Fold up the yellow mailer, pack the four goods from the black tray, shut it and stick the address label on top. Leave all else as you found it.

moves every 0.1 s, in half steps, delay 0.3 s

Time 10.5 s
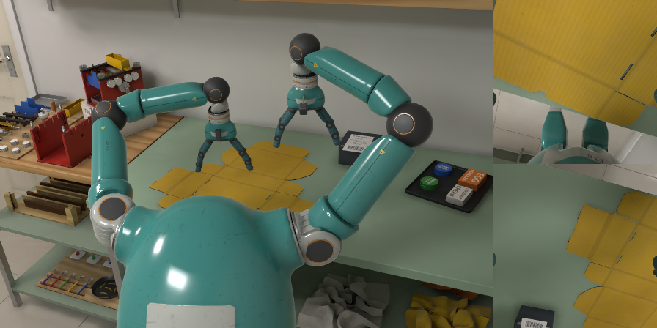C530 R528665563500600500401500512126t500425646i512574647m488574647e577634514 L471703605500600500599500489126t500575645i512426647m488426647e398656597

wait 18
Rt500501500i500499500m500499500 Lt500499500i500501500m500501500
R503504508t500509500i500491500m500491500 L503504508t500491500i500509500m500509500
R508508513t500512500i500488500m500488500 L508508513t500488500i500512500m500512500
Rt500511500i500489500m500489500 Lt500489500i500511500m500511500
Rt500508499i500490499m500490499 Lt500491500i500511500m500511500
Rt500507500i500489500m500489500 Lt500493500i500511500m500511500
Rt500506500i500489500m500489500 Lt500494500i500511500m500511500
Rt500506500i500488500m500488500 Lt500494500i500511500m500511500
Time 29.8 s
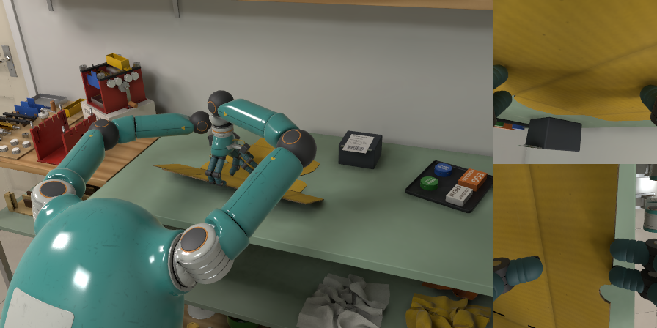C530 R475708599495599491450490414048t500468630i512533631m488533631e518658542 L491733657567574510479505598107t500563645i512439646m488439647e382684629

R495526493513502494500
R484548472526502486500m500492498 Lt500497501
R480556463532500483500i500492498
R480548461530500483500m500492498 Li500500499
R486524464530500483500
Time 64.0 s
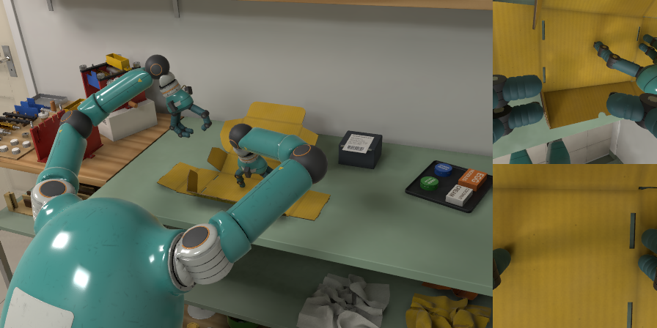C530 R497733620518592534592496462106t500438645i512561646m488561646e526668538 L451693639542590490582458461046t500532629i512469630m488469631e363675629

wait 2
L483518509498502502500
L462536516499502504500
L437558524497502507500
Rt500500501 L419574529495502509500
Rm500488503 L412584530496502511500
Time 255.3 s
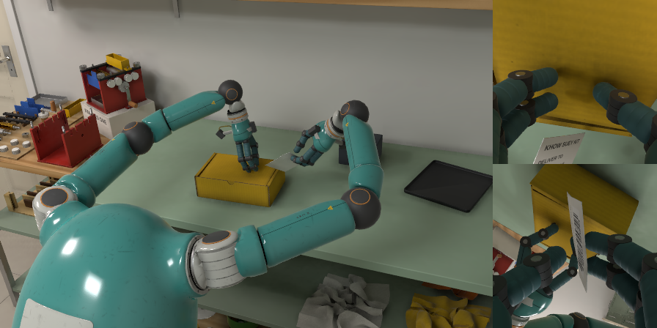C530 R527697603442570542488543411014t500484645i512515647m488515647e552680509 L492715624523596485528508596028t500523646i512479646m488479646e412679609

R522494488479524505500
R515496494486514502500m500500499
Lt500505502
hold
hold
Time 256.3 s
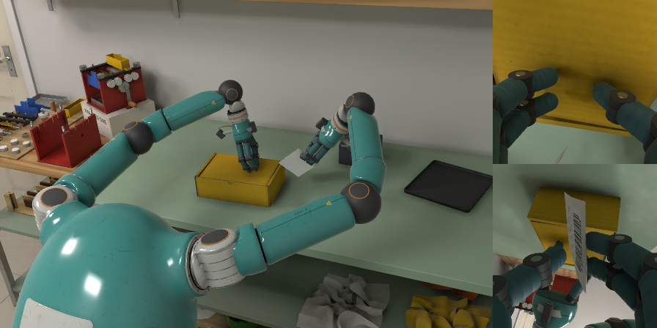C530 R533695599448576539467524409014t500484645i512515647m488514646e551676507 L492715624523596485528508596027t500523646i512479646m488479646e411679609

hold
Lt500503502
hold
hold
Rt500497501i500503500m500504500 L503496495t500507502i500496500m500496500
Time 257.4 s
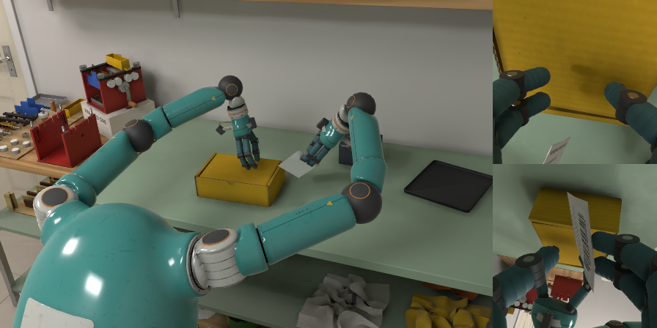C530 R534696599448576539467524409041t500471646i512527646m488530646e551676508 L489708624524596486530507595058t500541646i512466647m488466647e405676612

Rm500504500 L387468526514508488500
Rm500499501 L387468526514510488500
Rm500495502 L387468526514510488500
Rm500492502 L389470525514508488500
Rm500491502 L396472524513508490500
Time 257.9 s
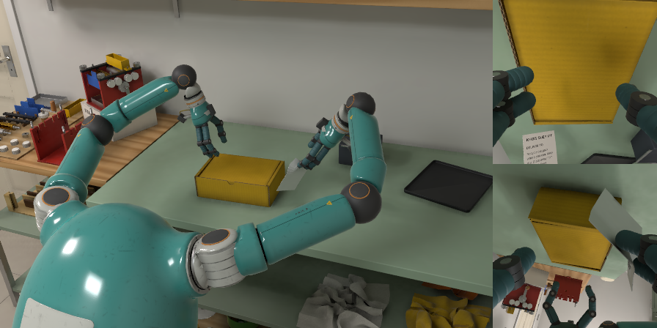C530 R533696600448576539467524409072t500459646i512540647m488555644e551676508 L460698632535593496536490593066t500542646i512459646m488460646e370676620

Rm500491502 L418476521509506493500
Rm500492501 L443484513507504495500
Rm500494501 L471492507504502497500
Rm500495500
hold
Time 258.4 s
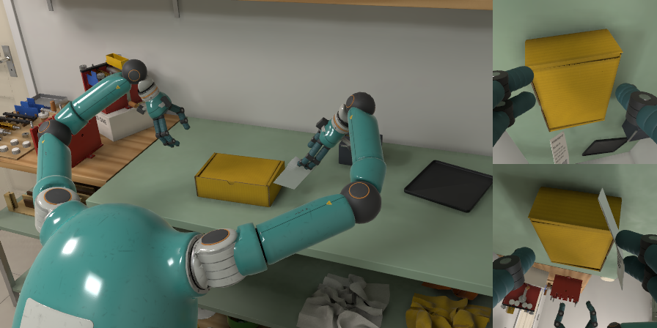C530 R533696600448576539467524409067t500458646i512540647m488545646e551676508 L434690638545589504540476588066t500542646i512459646m488459646e346676616

hold
hold
hold
R498498498m500501500
hold
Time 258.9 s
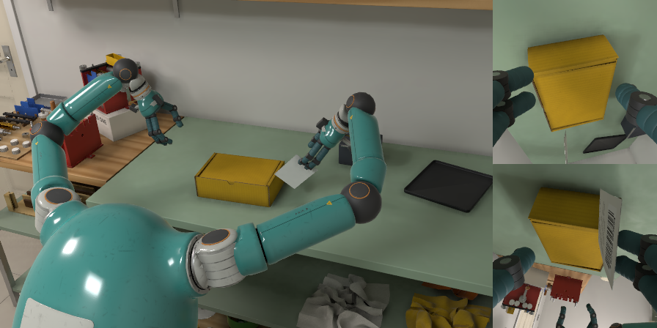C530 R533696600448576539467524409064t500458646i512540647m488539647e551676508 L432690638545589505541475588066t500542646i512459646m488459646e345676615

hold
Rm500501500
Rm500502500
R498500500502498500500 L504502499t500496500i500504500m500504500
R485496508508490499500 L518506501495496505500t500488500i500512500m500512500
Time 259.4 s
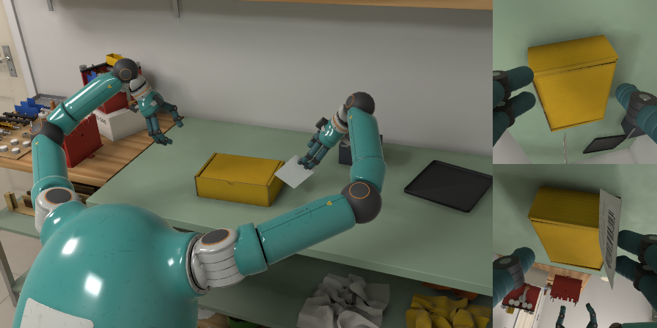C530 R533695599448576539467524409065t500458646i512540647m488539647e551676508 L432690638545589505541475588066t500542646i512459646m488459646e345676615

R472492514516482498500 L536512500487492510500m500512500
R465492522522478497500m500501500 L551520502480490515500t500488500i500512500m500512500
R461490522523476494500 L559522503479488520500t500488500i500511500m500511500
R459488523523474494500 L563522500477486520500t500491498i500506499m500506499
R459488523523474494500 L563522500478488518500t500497500i500502500m500502500
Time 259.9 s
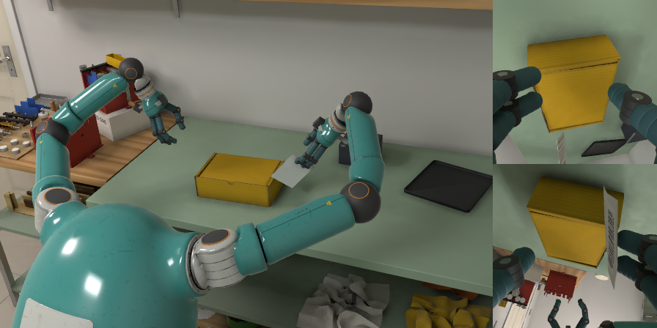C530 R529694602445574540476532408066t500458646i512540647m488541647e551677509 L437692638541591500539482591046t500532646i512469646m488469646e354676618

R459488523524474496500 L555522502480490517500t500494498i500504499m500504499
R459488523524474496500 L543518501484490515500t500484495i500512497m500512497
R459488525524474496500 L524510500t500498500i500501500m500501500
R459488525523474494500 L508502499t500490497i500508498m500508498
R457488523523476494500 L500500500500500500500t500509503i500496502m500496502
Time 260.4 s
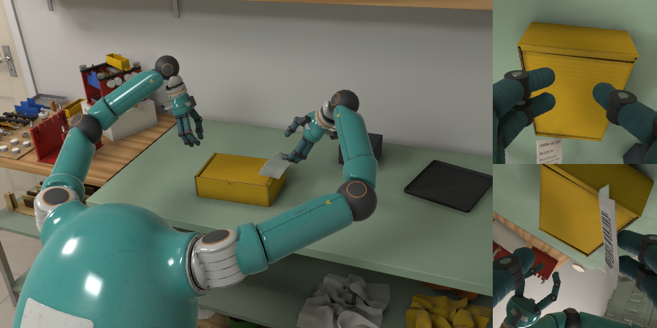C530 R517691608439567541500552415066t500458646i512540647m488541647e550679515 L452698638525596485529508595027t500521645i512477646m488478646e378675619

R457488523523476494500
R459488523524474496500e484502529
R461486522524474496500
R461486522523474494500
R459488525523474494500m500500501 Lm500499500
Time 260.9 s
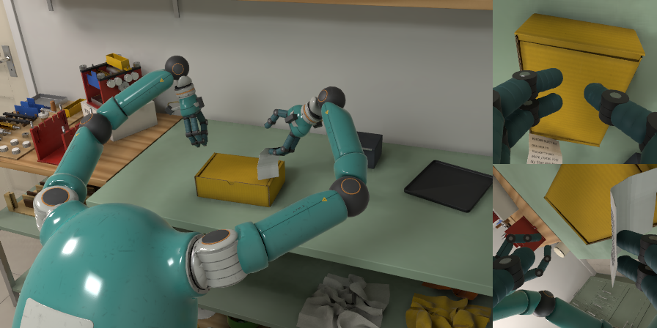C530 R506687614432562540522568430066t500458646i512540647m488541647e546681524 L454699638523596483528510596023t500520645i512480646m488481646e380675619

R459488525524476496500
R459488525524476496500m500499500
R459488523525474494500
R459488523523474494500
R461488522522476497500
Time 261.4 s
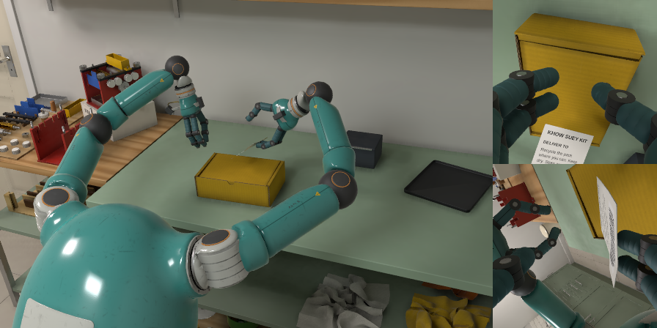C530 R495684621426557536539580454066t500458646i512540647m488542647e541682533 L454699638523596483528510596026t500522645i512479646m488479647e380675619

R467490519520480497500
R479494511512488498500
hold
hold
hold
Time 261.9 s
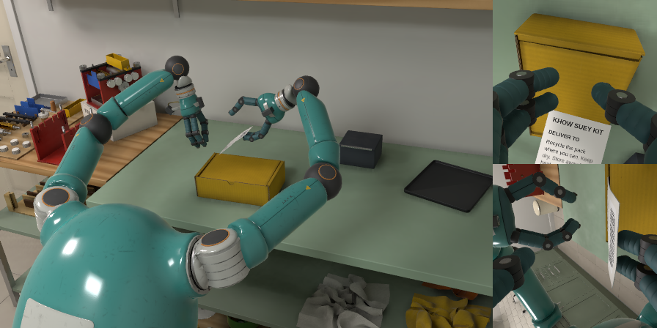C530 R485681626421554530550584480065t500458646i512540647m488541647e534682542 L454699638523596483528510596026t500522645i512479646m488479647e380675619

hold
hold
hold
R506518497503498506500m500501500
R511538492504494512500
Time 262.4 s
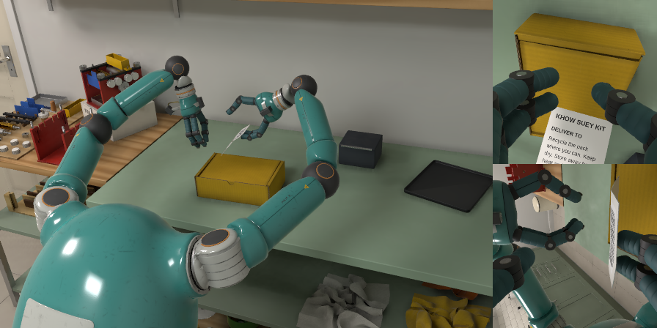C530 R484681626421554530550584481065t500458646i512540647m488541647e534682542 L454699638523596483528510596026t500522645i512479646m488479647e380675619

R515552490504492516500
R515554490506492515500 L500500500
R513554492504496514500
R513548494504498512500
R511544494503498508500
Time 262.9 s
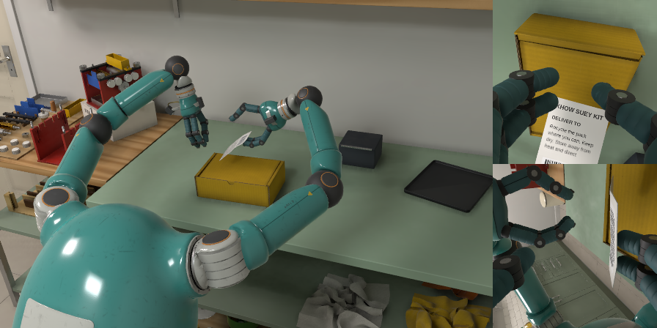C530 R486689625416546528543589486066t500458646i512540647m488541647e537692539 L454699638523596483528510596026t500522645i512479646m488479647e380675619

R512540496 L502502500
R510534496500500502500 L515508494
R510530496m500500499 L534516487
R508526497 L555526479
R506522497 L567534473500498500500
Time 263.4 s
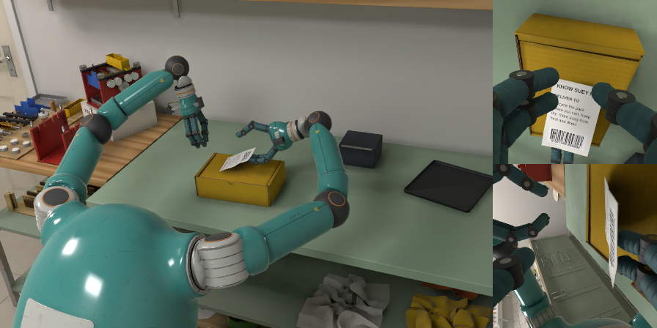C530 R490701623412539527537592489066t500458646i512540647m488541647e540701536 L454699638524596483528510596026t500522645i512479646m488479647e380675619

L563542474
R500504500 L552544480
L534544487
R500500500m500500501 L517540493
L506534499
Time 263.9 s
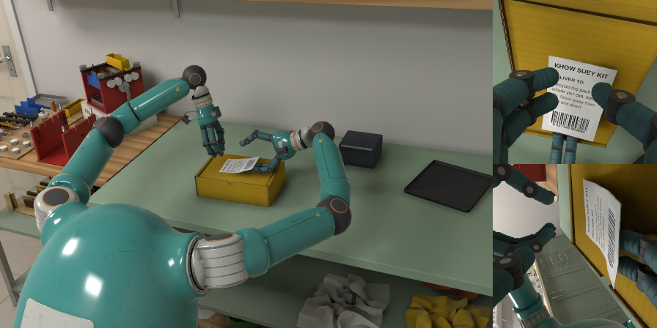C530 R491706622412538527537592489066t500458646i512540647m488541646e540704534 L469708632523596483527510596026t500522645i512479646m488479647e391679617

L502526500
L500518498
hold
hold
Lt500502502
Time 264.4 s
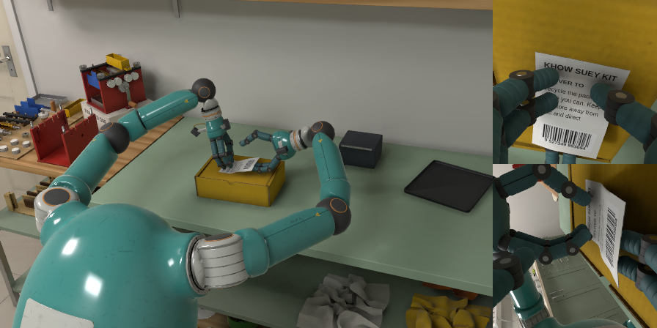C530 R491706622412538527537592489066t500458646i512541647m488541647e540703534 L473715631524596484527509596025t500521644i512479646m488479647e391682618

hold
R500502502
Lt500503502
hold
R502500502
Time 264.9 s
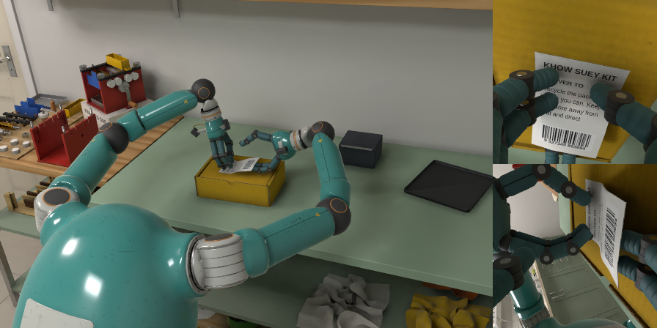C530 R491706622412538527537592489066t500458646i512541647m488541647e540704535 L473715631525596485527508596025t500521645i512479646m488479647e391682618

hold
Lt500504502
hold
L502516498
L510516496
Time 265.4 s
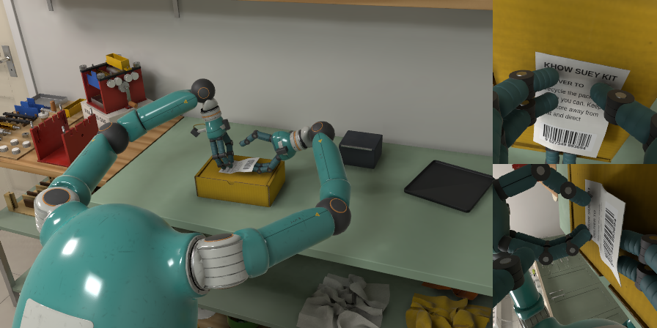C530 R491706622412538527537592489066t500458646i512541647m488541647e540704535 L473715631525596485527508596025t500521645i512479646m488479647e391682618

L521518493
L528516487t500505503
L530516487
L531516489t500506503
L531518489t500507502
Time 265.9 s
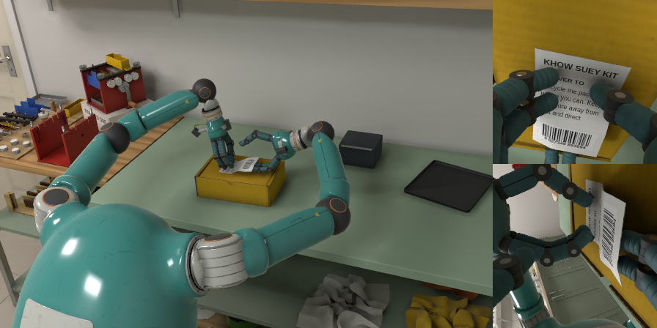C530 R491706622412539527537592489066t500458646i512541647m488541647e540704535 L475715630524596485527508596024t500520645i512479646m488479647e394682617

Rm500501500 L531518489t500508502
L529518489
L519518493t500509503
hold
Lt500509503
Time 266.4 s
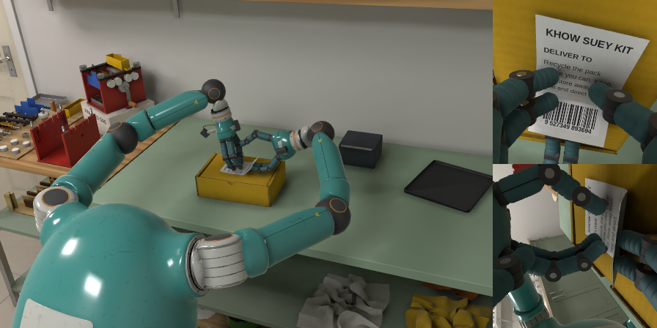C530 R491706622412539527537592489066t500458646i512542647m488541647e540704535 L482715628524596485526508596024t500520645i512479646m488479647e401681614

hold
R504502501
R510500498 Lt500510503
R517500495i500498499
R523498494m500499500 L504518499
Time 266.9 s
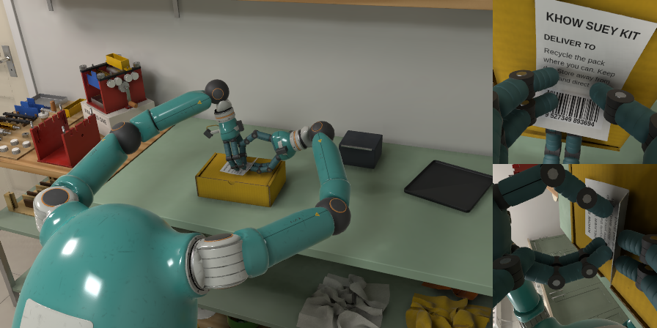C530 R491706622412538527537592489066t500458646i512542647m488541647e540704535 L483715627524596485527508596025t500521645i512479646m488479647e401681614

R527496494i500496499m500499500
R529496491 L496518503t500510502
R527496492i500495499
R519496495i500495499
Ri500494498
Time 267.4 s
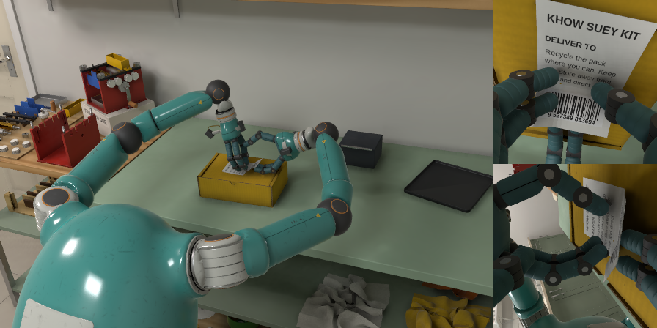C530 R495707621412538527536593489068t500458646i512544647m488542647e541704533 L484715627525596485527508596026t500522646i512479646m488479647e402681614

hold
Ri500493498 Lt500507502
R508496499497502496500
R510496498496502484500
R512498498492500473500 Lt500506502
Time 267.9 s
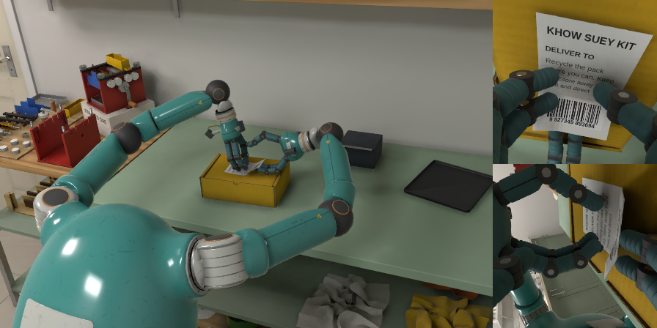C530 R497706620411538527536593489067t500458646i512542647m488541647e541704533 L484715626525596485528508596028t500524645i512479646m488479647e402681614

R514496498491500467500i500494498
R514496498491502469500e499452504
R514496498495502479500i500497499e501464496 Lt500505502
Ri500503501
R500504502
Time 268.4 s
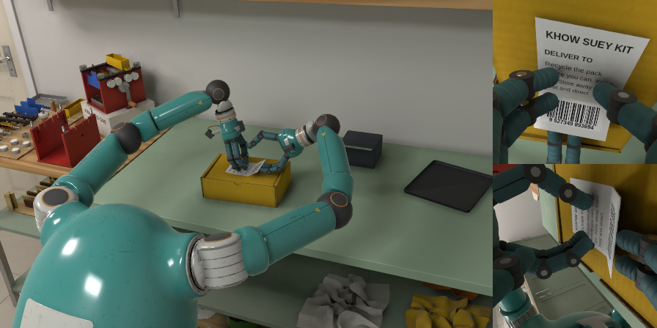C530 R498707620419554524552584484064t500458646i512538646m488541647e541695534 L484715627525596485528508596027t500523645i512479646m488479647e402681614

Ri500503501 Lt500504502
R504498501
R519488495 Lt500504502
R537478488498502500500i500501500 L498518502
R552470482494508501500 L508518499
